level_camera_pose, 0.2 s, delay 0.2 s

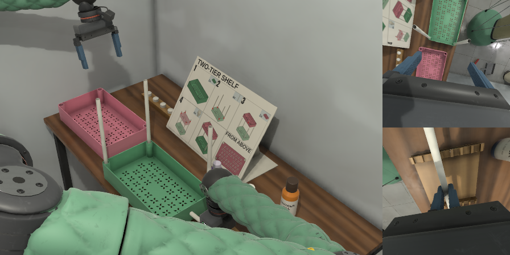R 88 1088 935, 8 100 1, 75 -6 66, 12. L -272 752 1359, 19 95 -23, -77 0 -63, 110. Base. Camera 1879, 0 60 80, 100 0 0
R522772484508600501575494566012 L432688590519595477423500437110 B500500500

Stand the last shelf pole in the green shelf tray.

R524758488531595506557477579000
